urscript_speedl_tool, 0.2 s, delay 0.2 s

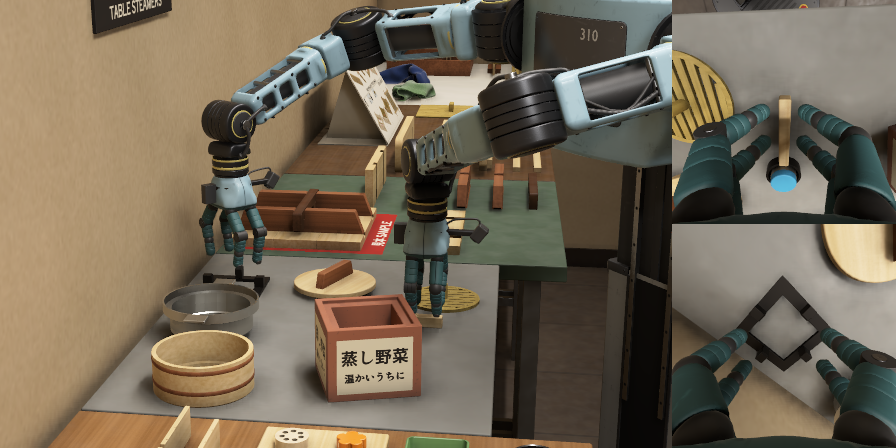R -175 556 1788, 0 100 0, 60 -1 -80, 70, tips 19 -43 131, 19 43 131, -19 43 131, -19 -43 131. L 134 581 1609, 0 100 0, -20 0 -98, 26, tips 19 21 132, 19 -21 131, -19 -21 131, -19 21 131. Base. Camera 1471, 0 27 96, 100 1 0

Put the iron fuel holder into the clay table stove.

speedl(in_tool([0.000, 0.000, 0.000, 0.00, 0.00, 0.00]), a=5) # right
rq_move(95) # right
set_thumb([0.000, 0.000, 0.000]) # right
set_index([0.000, 0.000, 0.000]) # right
set_middle([0.000, 0.000, 0.000]) # right
set_ring([0.000, 0.000, 0.000]) # right
speedl(in_tool([0.001, 0.000, 0.015, 0.00, 0.00, 0.00]), a=5) # left
rq_move(230) # left
set_thumb([0.000, -0.013, 0.000]) # left
set_index([0.000, 0.012, 0.000]) # left
set_middle([0.000, 0.012, 0.000]) # left
set_ring([0.000, -0.012, 0.000]) # left
set_base([0.000, 0.000, 0.00])
